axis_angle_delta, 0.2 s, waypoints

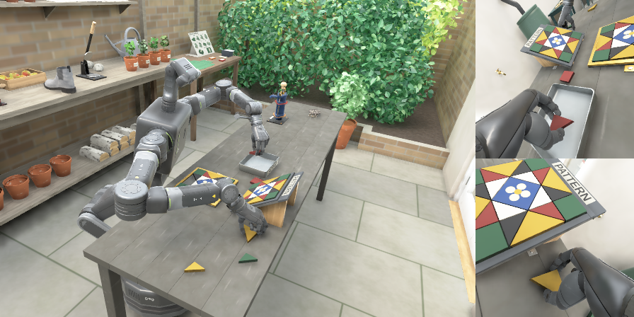R 468 -373 15, 0 0 -100, 97 23 0, 40, tips 15 21 124, 24 72 126, 6 79 125, -10 40 66, -21 40 59. L 459 160 74, 0 0 -100, -50 87 0, 22, tips 15 -26 124, 24 -62 126, 6 -63 125, -10 -43 56, -22 -41 51. Base. Camera 452 -1288 823, -5 87 -48, 99 10 7

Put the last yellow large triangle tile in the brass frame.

right position: 0.0 0.0 0.0; rotation: -0.35 0.93 0.11 0.2; gripper: 2.5; thumb: 0.0 0.4 0.0; index: 0.0 -0.4 -0.1; middle: 0.0 -0.3 0.0; ring: 0.0 0.0 0.0; little: 0.0 0.0 0.0
left position: 0.0 0.0 0.0; gripper: 0.7; thumb: 0.2 -1.5 -0.4; index: -0.2 0.9 -0.3; middle: 0.0 0.6 -0.3; ring: 0.0 0.0 0.0; little: 0.0 0.0 0.0
base: 0.0 0.0 0.0
